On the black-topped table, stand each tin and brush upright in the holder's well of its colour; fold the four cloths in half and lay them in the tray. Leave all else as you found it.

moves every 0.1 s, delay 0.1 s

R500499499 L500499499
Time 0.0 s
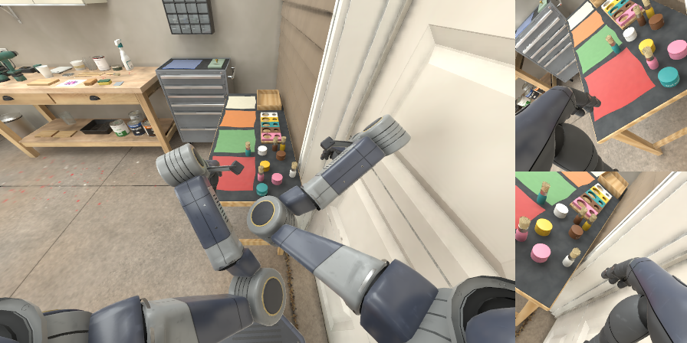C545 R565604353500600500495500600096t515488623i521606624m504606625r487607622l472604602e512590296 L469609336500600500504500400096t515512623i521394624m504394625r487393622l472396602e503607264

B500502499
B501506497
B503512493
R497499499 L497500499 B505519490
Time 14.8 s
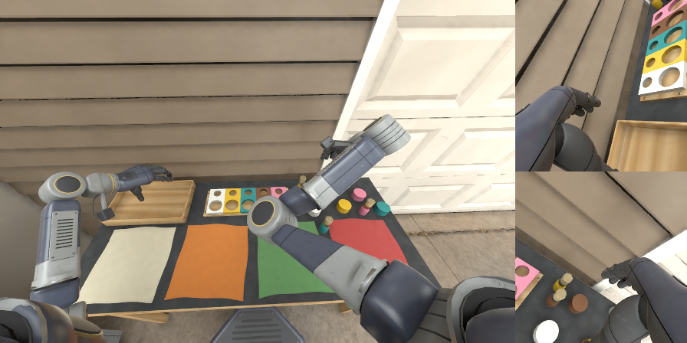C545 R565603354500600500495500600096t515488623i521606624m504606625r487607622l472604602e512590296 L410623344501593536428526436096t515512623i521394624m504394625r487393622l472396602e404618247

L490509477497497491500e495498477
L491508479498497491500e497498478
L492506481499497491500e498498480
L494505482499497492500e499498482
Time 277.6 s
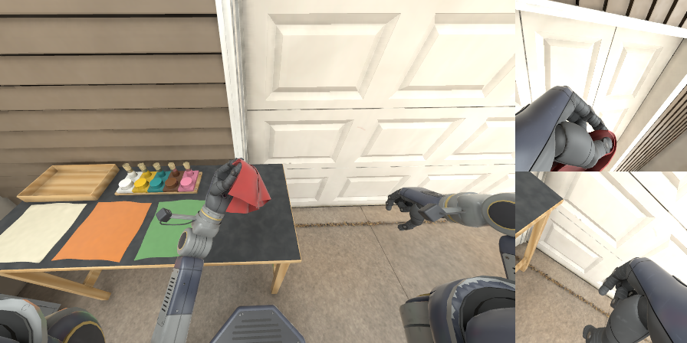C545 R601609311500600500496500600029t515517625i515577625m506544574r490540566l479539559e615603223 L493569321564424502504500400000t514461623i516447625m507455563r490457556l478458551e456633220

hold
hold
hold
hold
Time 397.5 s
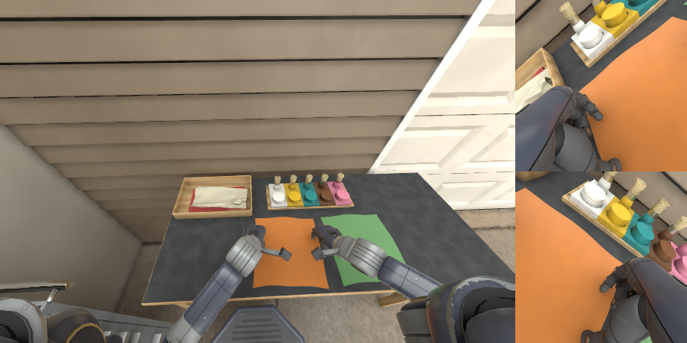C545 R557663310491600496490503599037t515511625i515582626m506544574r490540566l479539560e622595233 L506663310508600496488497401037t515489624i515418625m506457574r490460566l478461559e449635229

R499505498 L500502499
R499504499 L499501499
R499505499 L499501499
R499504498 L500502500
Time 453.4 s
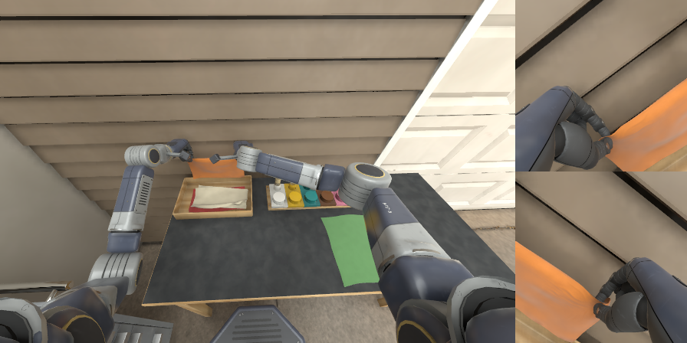C545 R482624385487594532485467593000t513548622i516561624m507545563r490543556l478542551e567580314 L432620385511594533494533406000t515462623i517448624m507455562r490457556l478458551e419617275

hold
hold
L500499498
hold
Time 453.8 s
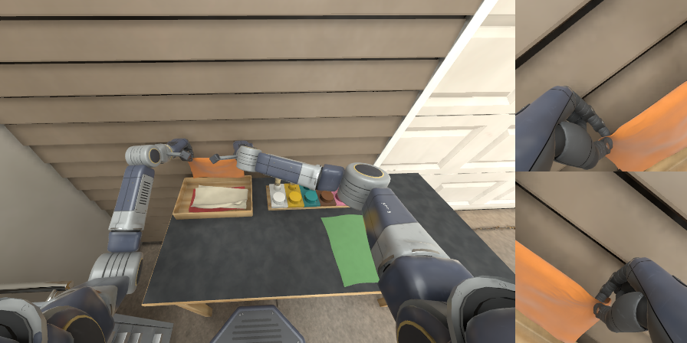C545 R482624386487594532485466593000t513548622i516561624m507545563r490543556l478542551e566580314 L432620385511594533494534406000t515462623i517448624m507455562r490457556l478458551e420617275

hold
hold
hold
R501502499 L501501499
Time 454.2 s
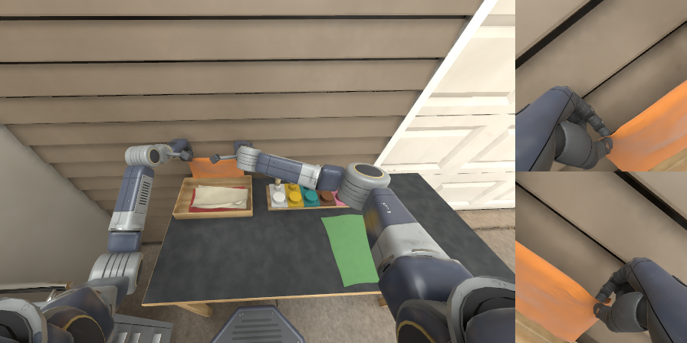C545 R482624386487594532485466593000t513548622i516561624m507545563r490543556l478542551e566580314 L432620385511594533494534406000t515462623i517448624m507455562r490457556l478458551e420617275

R501505499 L501504499
R501507499 L501507499
R501507499 L501508499
R501508498 L501508499
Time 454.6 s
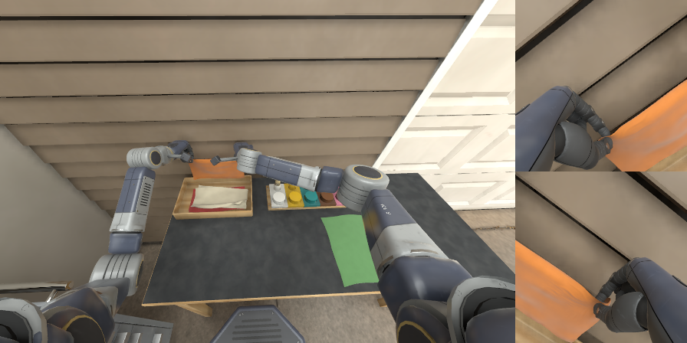C545 R482626386487594532486466593000t513548622i516561624m507545563r490543556l478542551e566581313 L432623385511594533494534406000t515462623i517448624m507455562r490457556l478458551e420618274

R501508498 L501508499
R501507499 L501507499
R501506500 L501506499
R501506499 L500506498
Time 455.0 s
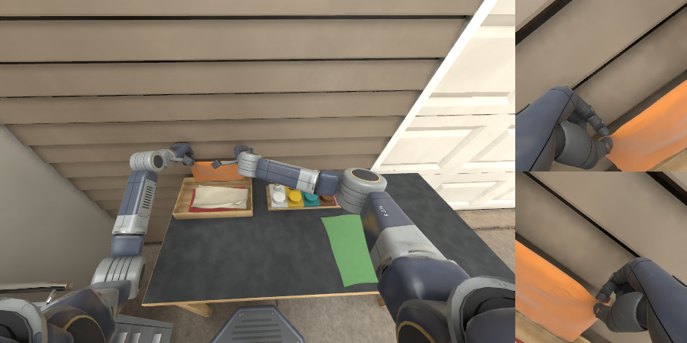C545 R482630386487594532485466593000t513548622i516561624m507545563r490543556l478542551e566583313 L432626385511594533494534406000t515462623i517448624m507455562r490457556l478458551e421619273

R501505498 L500504498
L501502499
hold
L501499499
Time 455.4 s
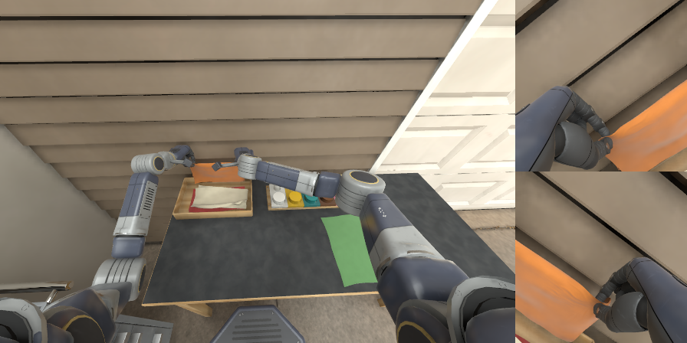C545 R482632385487594532485466593000t513548622i516561624m507545563r490543556l478542551e566585312 L432628385511594533494534406000t515462623i517448624m507455562r490457556l478458551e421620272

hold
hold
hold
hold
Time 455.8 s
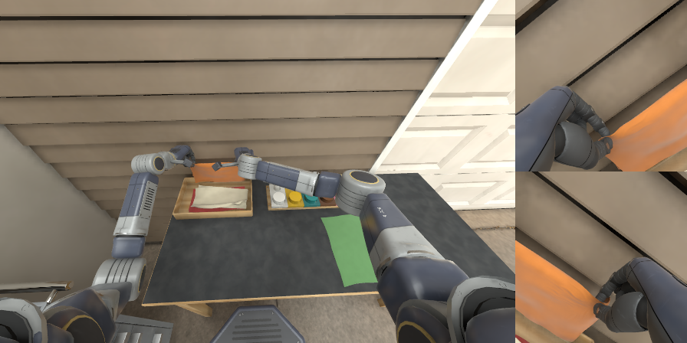C545 R482632385487594532485466593000t513548622i516561624m507545563r490543556l478542551e566585312 L432628385511594533494534406000t515462623i517448624m507455562r490457556l478458551e421620272

hold
hold
hold
hold
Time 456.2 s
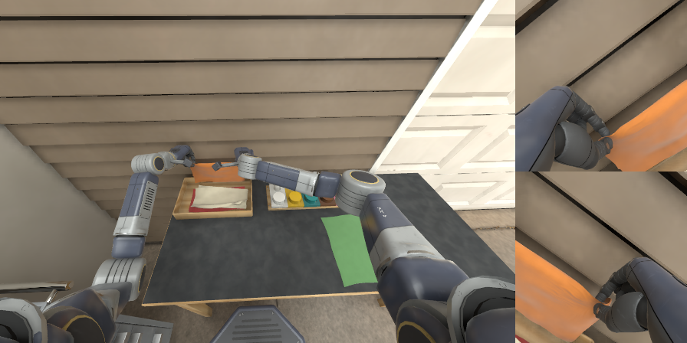C545 R482632385487594532485466593000t513548622i516561624m507545563r490543556l478542551e566585312 L432628385511594533494534406000t515462623i517448624m507455562r490457556l478458551e421620272

hold
hold
hold
hold
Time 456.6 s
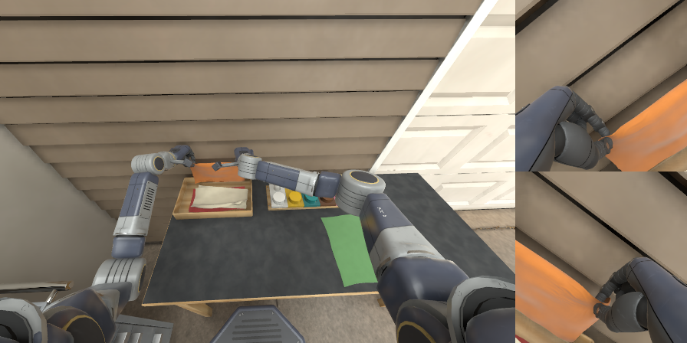C545 R482632385487594532485466593000t513548622i516561624m507545563r490543556l478542551e566585312 L432628385511594533494534406000t515462623i517448624m507455562r490457556l478458551e421620272

hold
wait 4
R501499496 L501499495
R501500492e502499500 L501499492
R501500490e503499500 L501499490
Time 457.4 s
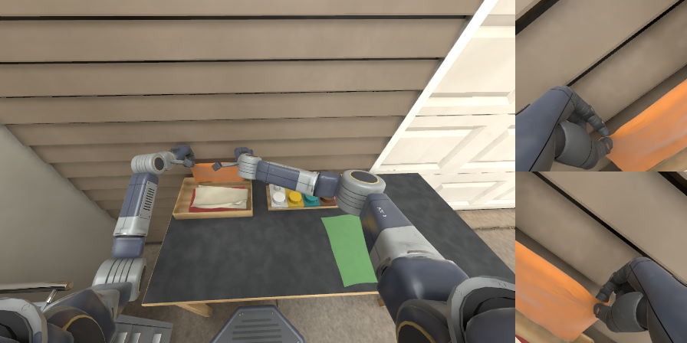C545 R482632385487594532485466593000t513548622i516561624m507545563r490543556l478542551e566585312 L432628385511594533494534406000t515462623i517448624m507455562r490457556l478458551e422620272

R501499488e503501499 L501499488
R501500487e504503498 L501500486
R501500486e504503498 L501499486
R502500485e504504498 L502500485
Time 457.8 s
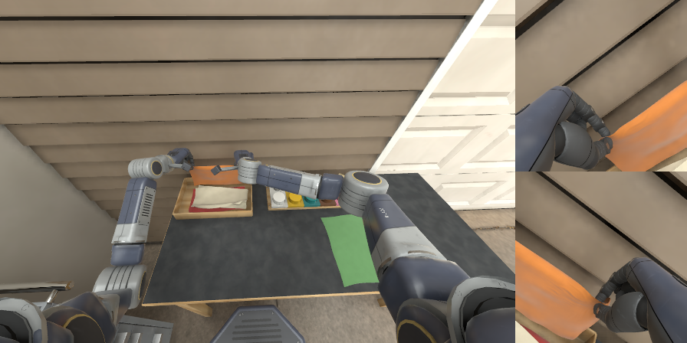C545 R482632380486594532485466593000t513548622i516561624m507545563r490543556l478542551e568585312 L432628380511594533494534406000t515462623i517448624m507455562r490457556l478458551e422622268

R502500485e504503498 L502500485
R501501485e503504498 L501501485
R501501485e503502499 L501500486
R501501486 L501500486
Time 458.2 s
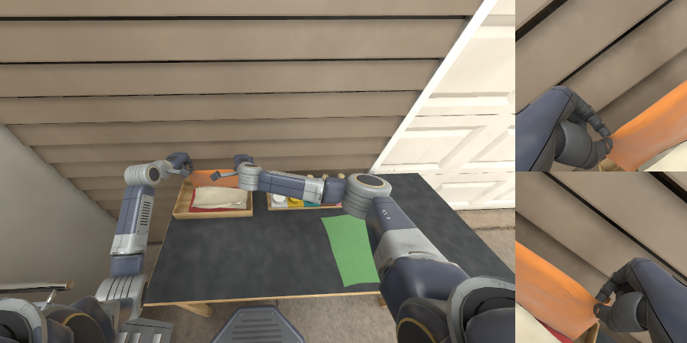C545 R483632374486594532485466593000t513548622i516561624m507545563r490543556l478542551e570587311 L432629374511594533494534406000t515462623i517448624m507455562r490457556l478458551e424625263

R501500487 L501501487
R501500488 L501501488
R501500490 L501500490
R501500492 L501499492
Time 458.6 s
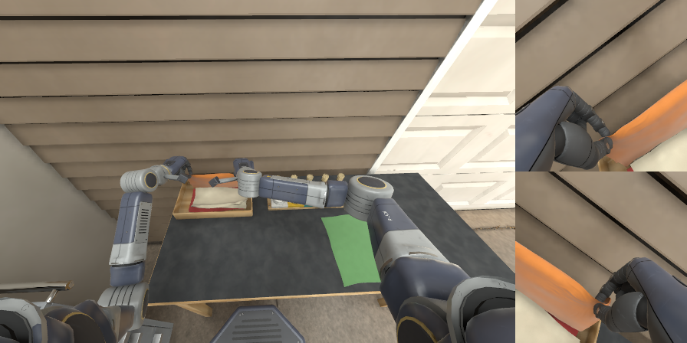C545 R483632369487594532485466593000t513548622i516561624m507545563r490543556l478542551e571588310 L433629368511594533494534406000t515462623i517448624m507455562r490457556l478458551e426628259

R501500493 L501500493
hold
L501499498
hold
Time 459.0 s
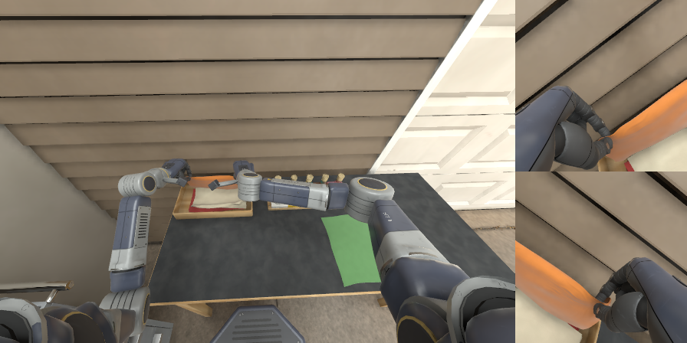C545 R483633367487594532485466593000t513548622i516561624m507545563r490543556l478542551e572588310 L433629366511594533494534406000t515462623i517448624m507455562r490457556l478458551e427629257

hold
hold
hold
hold
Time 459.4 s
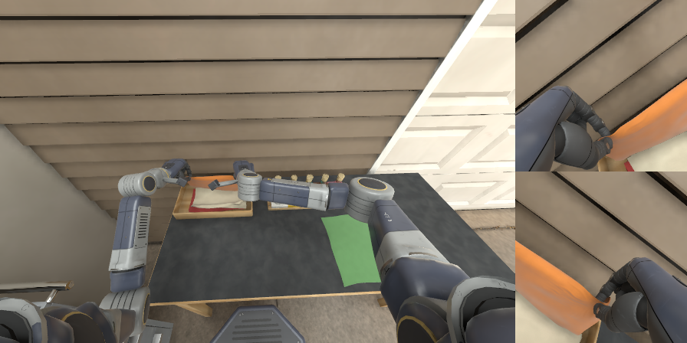C545 R483633367487594532485466593000t513548622i516561624m507545563r490543556l478542551e572588310 L433629366511594533494534406000t515462623i517448624m507455562r490457556l478458551e427629257

hold
hold
hold
hold
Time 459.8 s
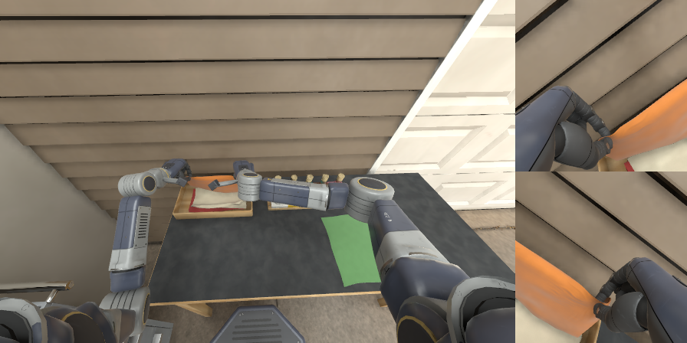C545 R483633367487594532485466593000t513548622i516561624m507545563r490543556l478542551e572588310 L433629366511594533494534406000t515462623i517448624m507455562r490457556l478458551e427629257

hold
R500501500 L501502501499500500500
R500503502499500500500 L501505504
R500503504 L501504508499500500500
R500501506499500500500 L501503511499500500500
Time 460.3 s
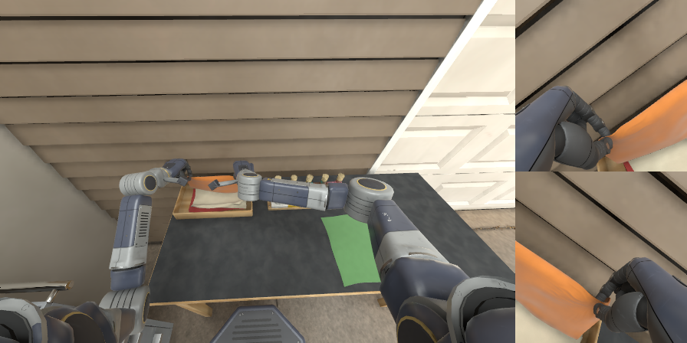C545 R483633367487594531485467593000t513548622i516561624m507545563r490543556l478542551e571589310 L433630367511594532494533406000t515462623i517448624m507455562r490457556l478458551e427628258

R500500507499500500500 L500501512499500500500
R500500507499500500500 L500500512
R500500506 L500501512499500500500
R501501505499500500500e497496502 L500503511
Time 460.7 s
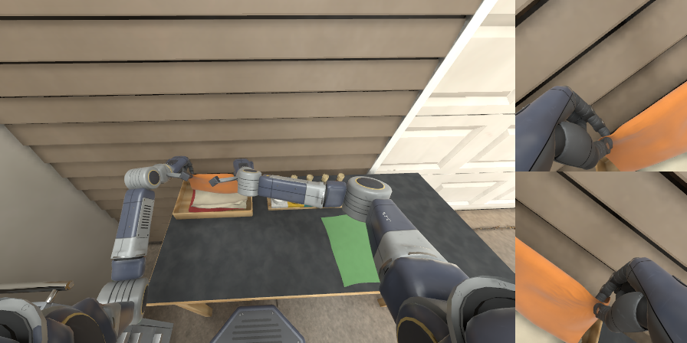C545 R483634370487595530485469594000t513548622i516561624m507545563r490543556l478542551e570588310 L433632373511595531494531405000t515462623i517448624m507455562r490457556l478458551e425626263

R501503504e497497502 L500507507499500501500
R501506501499500500500e498501500 L501510502
R501507497499500500500e497502500 L501509497499499500500
R501506493498500500500 L501508494498499500500
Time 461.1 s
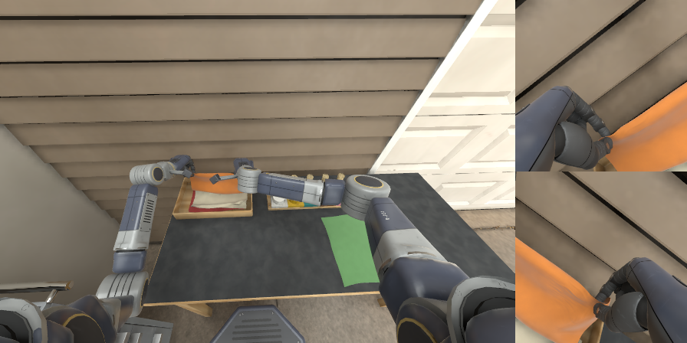C545 R483636372487595528485470594000t513548622i516561624m507545563r490543556l478542551e569587311 L433635376510595529494530405000t515462623i517448624m507455562r490457556l478458551e424625265

R501505491498500500500 L501506492498500500500
R501504490498500500500 L501504491
R501504490 L501503490498500500500
R501504490499500500500 L501503490
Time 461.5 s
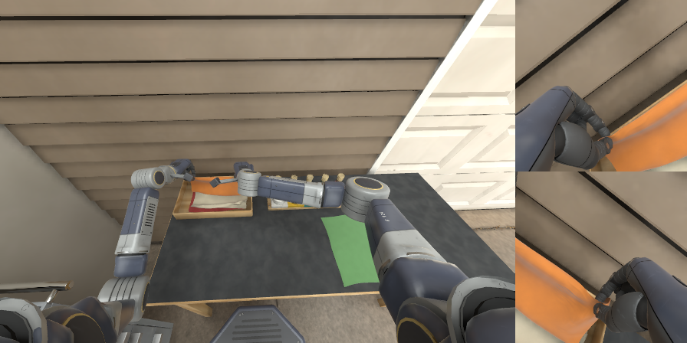C545 R483639369487596525485473595000t513548622i516561624m507545563r490543556l478542551e570589310 L433638373511596527494527404000t515462623i517448624m507455562r490457556l478458551e425626263

R501504490498500500500 L501504490498500501500e498501495
R501505490 L501505490
R501505490499500499500 L500504491499500500500
R501505490499500499500 L501504491499500500500
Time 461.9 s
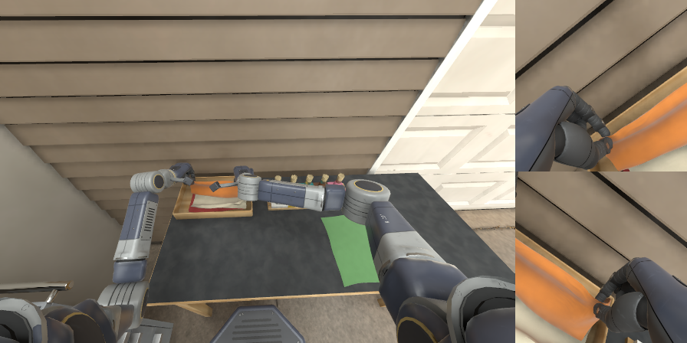C545 R483641365487596523485475596000t513548622i516561624m507545563r490543556l478542551e570590309 L433640369510597524494525403000t515462623i517448624m507455562r490457556l478458551e425627260

R501505491499500500500 L501504492499500500500
R501504492499500500500 L501504492498500500500
R501503493499500500500 L501503493
R501503494499500500500 L501502494
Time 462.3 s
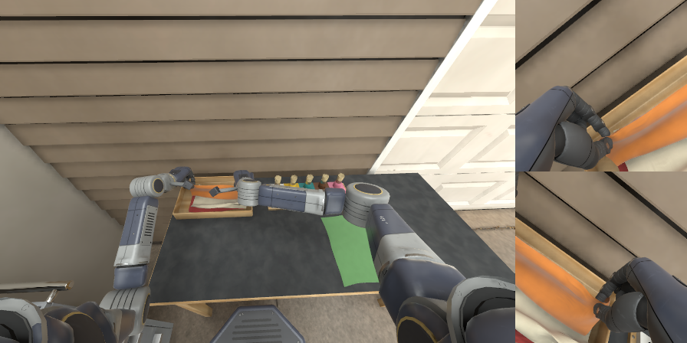C545 R483643361488597522485477596000t513548622i516561624m507545563r490543556l478542551e571592309 L433642366510597522494523403000t515462623i517448624m507455562r490457556l478458551e427629258

R501502496
hold
hold
hold
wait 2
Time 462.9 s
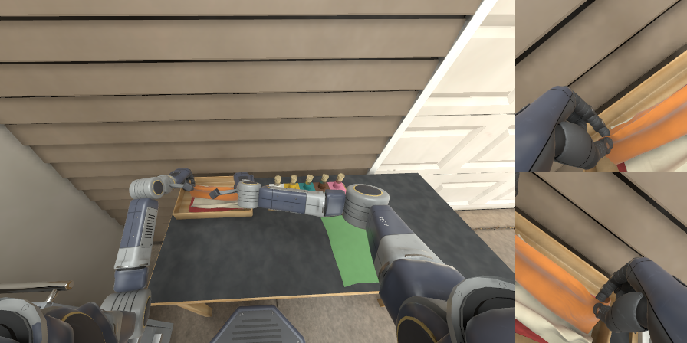C545 R483644360488597521485478596000t513548622i516561624m507545563r490543556l478542551e571593308 L433643365510597522494522403000t515462623i517448624m507455562r490457556l478458551e427629257

hold
hold
hold
hold
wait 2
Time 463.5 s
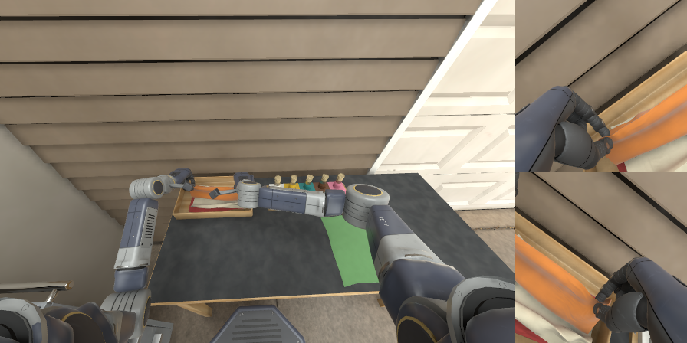C545 R483644360488597521485478596000t513548622i516561624m507545563r490543556l478542551e571593308 L433643365510597522494522403000t515462623i517448624m507455562r490457556l478458551e427629257

hold
hold
hold
R501501496 L500502496
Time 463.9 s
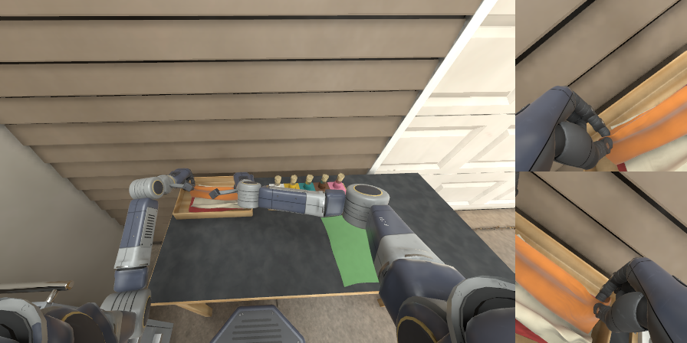C545 R483644360488597521485478596000t513548622i516561624m507545563r490543556l478542551e571593308 L433643365510597522494522403000t515462623i517448624m507455562r490457556l478458551e427629257

R501504494499500500500 L501505493499500500500
R501505493e499500500 L501506492
R501506492 L501506492
R501506492499500500500 L501508491499500500500
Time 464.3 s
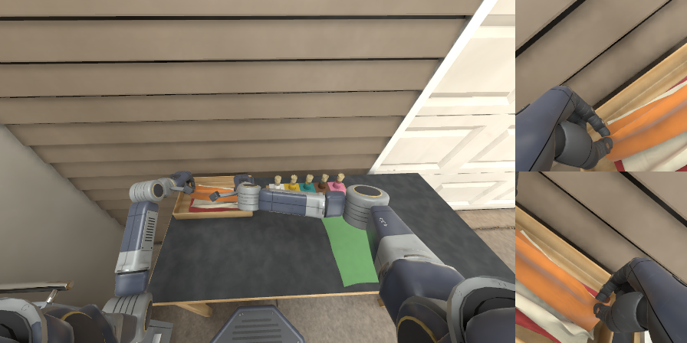C545 R483646358488597520485478597000t513548622i516561624m507545563r490543556l478542551e571593308 L433645362510597521494521402000t515462623i517448624m507455562r490457556l478458551e429630255

R501507492 L501508491
R501507493499500500500 L501508493499500501500
R501507493499500500500 L500507494499500501500
R501505494 L500506495499500500500
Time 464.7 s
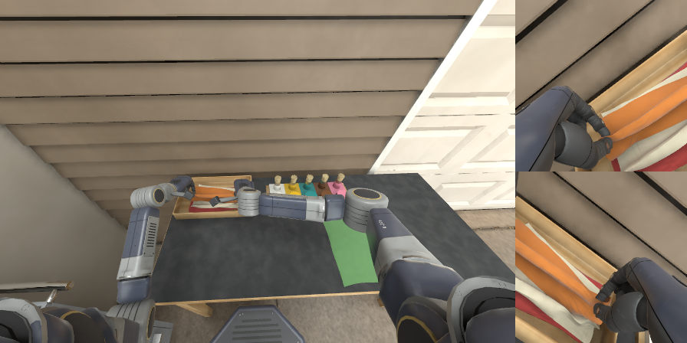C545 R483650355488598518485480597000t513548622i516561624m507545563r490543556l478542551e571595307 L433649359509598519494520402000t515462623i517448624m507455562r490457556l478458551e431631252

R501504496 L501505496
L501503497
R500500498499500500500
hold
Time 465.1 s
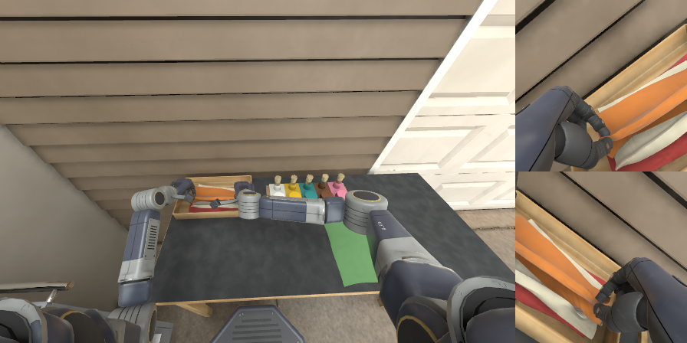C545 R483651354488598518485481597000t513548622i516561624m507545563r490543556l478542551e571596306 L433651358510598519494519402000t515462623i517448624m507455562r490457556l478458551e432632250

hold
hold
hold
hold
hold
hold
R501500499 L500499499
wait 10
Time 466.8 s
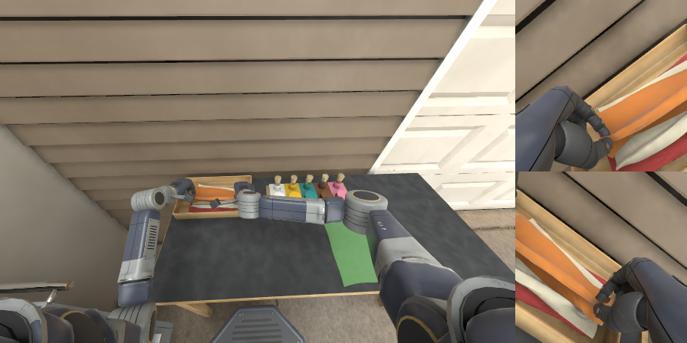C545 R483651353488598517485481597000t513548622i516561624m507545563r490543556l478542551e571596306 L433651358510598519494519402000t515462623i517448624m507455562r490457556l478458551e432632250

hold
hold
hold
hold
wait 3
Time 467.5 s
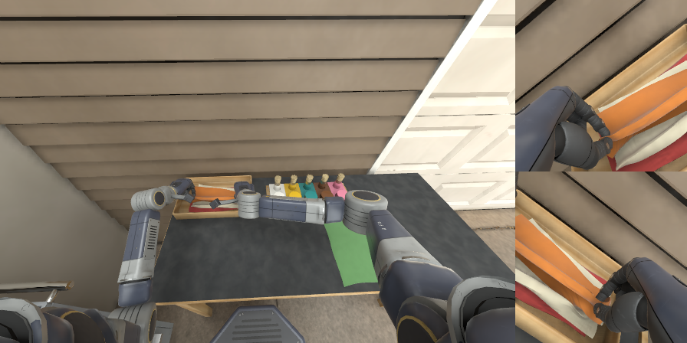C545 R483651353488598517485481597000t513548622i516561624m507545563r490543556l478542551e571596306 L433651358510598519494519402000t515462623i517448624m507455562r490457556l478458551e432632250

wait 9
R501501498 L501501496
R501502496 L500503493
R501503495 L500504491
R502503495 L501504491
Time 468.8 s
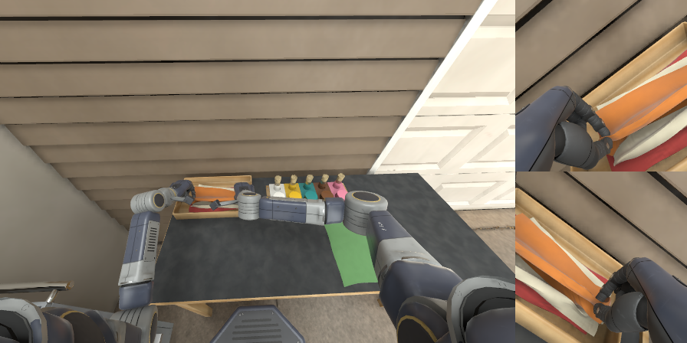C545 R483652353488598517485481597000t513548622i516561624m507545563r490543556l478542551e571597306 L433652356510598519494519402000t515462623i517448624m507455562r490457556l478458551e433633249

R502504496 L500504493
R501503497 L500503494
L500501496
hold
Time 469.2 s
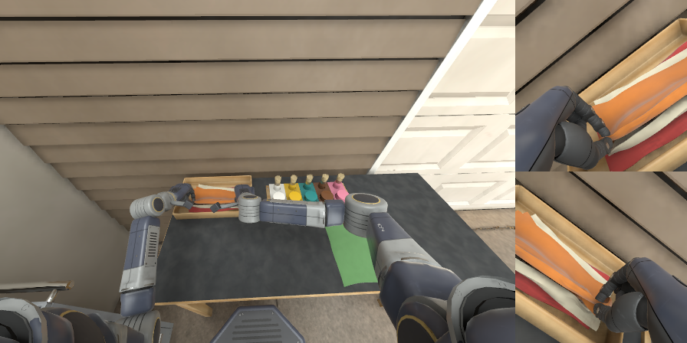C545 R484654351488598517485481597000t513548622i516561624m507545563r490543556l478542551e572598305 L433654354510598519494519402000t515462623i517448624m507455562r490457556l478458551e436634246

hold
R501500499
hold
hold
hold
